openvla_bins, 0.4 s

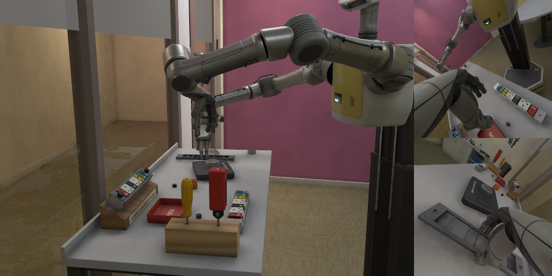R -7 84 2007, 2 98 21, -18 21 -96, 49, tips 13 18 134, 26 83 135, 7 84 135, -11 45 62. L -7 -25 1234, 2 98 21, -50 19 -84, 53, tips 13 -16 134, 25 -86 135, 7 -85 136, -11 -44 71. Base. Camera 1325, -2 -98 -21

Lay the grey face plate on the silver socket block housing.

135 97 73 129 157 133 83 128 126 128 128 129 128 128 128 128 128 129 127 128 128 128 128 128 128 132 128 128 128 128 128 128 128 128 128 128 128 128 128 128 128
